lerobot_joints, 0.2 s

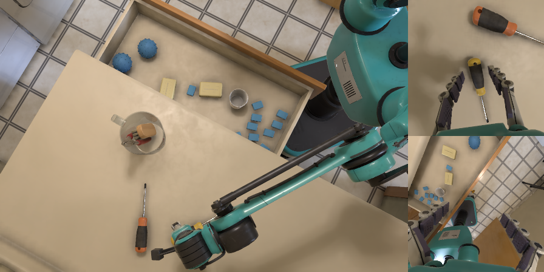R joints 14 8 95 0 90 6, 496 -295 1135, 0 0 -100, -34 -94 0, 116. L joints 12 66 93 0 80 1, 811 339 945, 17 4 -98, 22 -98 0, 60. Torso joints 124. Camera 703 182 1951, -4 -11 -99, -96 29 0
{"right_j1.pos": 14.3, "right_j2.pos": 8.1, "right_j3.pos": 95.0, "right_j4.pos": 0.0, "right_j5.pos": 89.7, "right_j6.pos": 5.6, "right_grip.pos": 100, "left_j1.pos": 11.6, "left_j2.pos": 65.8, "left_j3.pos": 92.8, "left_j4.pos": -0.2, "left_j5.pos": 79.7, "left_j6.pos": 1.0, "left_grip.pos": 52, "t1.pos": 124.3}

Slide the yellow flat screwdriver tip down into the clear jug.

{"right_j1.pos": 14.3, "right_j2.pos": 8.1, "right_j3.pos": 95.0, "right_j4.pos": 0.0, "right_j5.pos": 89.7, "right_j6.pos": 5.6, "right_grip.pos": 100, "left_j1.pos": 11.6, "left_j2.pos": 67.2, "left_j3.pos": 94.2, "left_j4.pos": -0.1, "left_j5.pos": 79.8, "left_j6.pos": 0.9, "left_grip.pos": 52, "t1.pos": 124.3}
